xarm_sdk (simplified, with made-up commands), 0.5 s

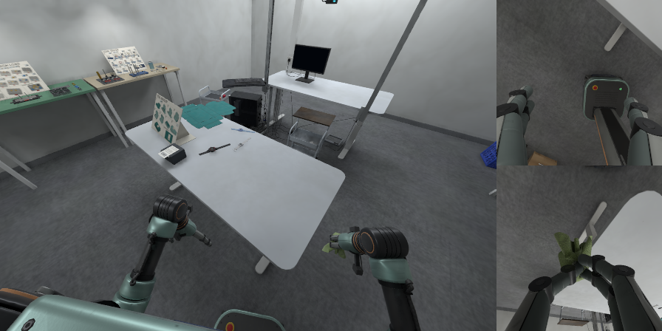R 418 -280 163, 34 0 -94, 0 100 0, 0, tips 0 -2 145, 12 6 145, -12 7 148. L 353 275 134, 0 0 -100, 0 -100 0, 126, tips 0 75 145, 12 -74 147, -12 -74 147. Base. Head 9 44. Camera 132 12 792, 71 11 -70, 16 -99 0
right.set_servo_cartesian([417.7, -279.6, 163.3, 179.8, 20.0, 179.7])
right.set_gripper_position(0)
right.move_thumb(0.0, -2.0, 145.2)
right.move_index(11.5, 6.5, 144.9)
right.move_middle(-11.5, 7.2, 147.6)
left.set_servo_cartesian([352.6, 274.8, 134.0, 180.0, 0.1, 0.0])
left.set_gripper_position(850)
left.move_thumb(0.0, 75.1, 145.4)
left.move_index(11.5, -74.1, 146.5)
left.move_middle(-11.5, -74.1, 146.5)
base.move(0.0, 0.0, 0.0)
head.move(9.0, 44.2)

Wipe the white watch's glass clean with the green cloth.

right.set_servo_cartesian([417.8, -279.7, 163.2, 179.8, 20.0, 179.8])
right.move_thumb(0.0, 29.8, 121.4)
right.move_index(11.5, -15.7, 132.6)
right.move_middle(-11.5, -22.1, 130.0)
left.set_servo_cartesian([352.7, 274.7, 134.0, 179.9, 0.1, 0.0])
base.move(-28.2, -83.7, 2.3)
